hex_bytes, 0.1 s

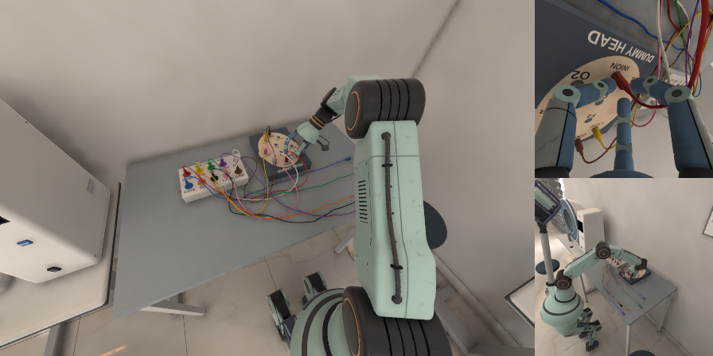R 95 549 555, -56 79 -23, -74 -61 -30, 21, tips 0 -19 146, 16 9 146, -16 9 146. Base. Head -22 52. Camera 629, 0 79 62, 100 0 0

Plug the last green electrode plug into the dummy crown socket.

800800800800800800D4C800800800800800800800800800800800800800800
